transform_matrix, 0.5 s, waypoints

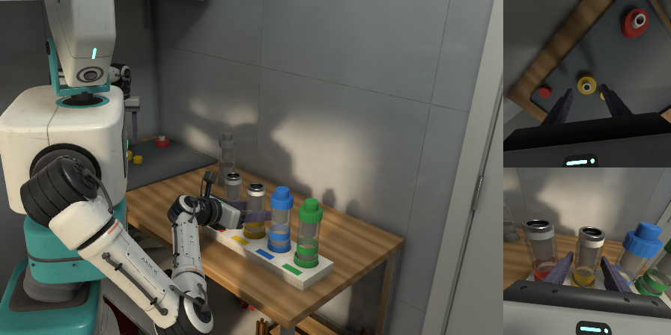R 476 132 946, 81 49 -31, 52 -86 0, 68. L 108 798 928, 0 0 -100, 100 -7 0, 70. Camera 187 -981 1547, 21 90 -38, 98 -22 4
right matrix: 0.262 0.518 0.814 0.476 0.163 -0.855 0.492 0.132 0.951 0.003 -0.309 0.946; gripper: 0.068
left matrix: 0.066 0.998 -0.005 0.108 0.998 -0.066 -0.001 0.798 -0.001 -0.005 -1.000 0.928; gripper: 0.070

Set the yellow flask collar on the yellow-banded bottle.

right matrix: 0.262 0.518 0.814 0.474 0.163 -0.855 0.492 0.131 0.951 0.004 -0.309 0.946
left matrix: 0.066 0.998 -0.005 0.107 0.998 -0.066 -0.001 0.798 -0.001 -0.005 -1.000 0.876
